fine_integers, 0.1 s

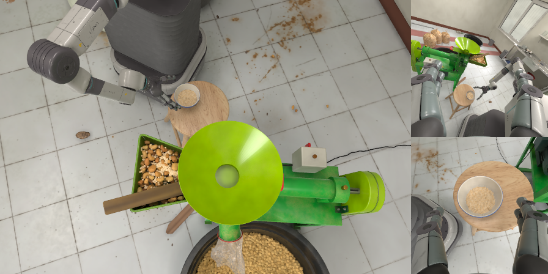R 303 -337 552, 58 41 -71, 57 -82 0, 126, tips 0 -75 146, 12 74 147, -12 74 147. L 486 30 1236, 13 -94 -30, -89 -24 38, 126, tips 0 75 145, 12 -74 147, -12 -74 147. Camera 646 -827 1817, -10 28 -96, 89 45 4
30281,-33724,55223,-25796,-8141,-10693,12610,0,-7492,14557,1152,7365,14673,-1151,7365,14673,48634,2982,123622,17243,-9672,8675,12610,0,7515,14544,1152,-7410,14653,-1151,-7410,14652

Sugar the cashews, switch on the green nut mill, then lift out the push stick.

30350,-33773,55218,-25794,-8157,-10649,12610,0,-7487,14560,1151,7360,14675,-1152,7360,14675,48663,2953,123596,17246,-9670,8669,12610,0,7516,14543,1151,-7410,14652,-1152,-7410,14652
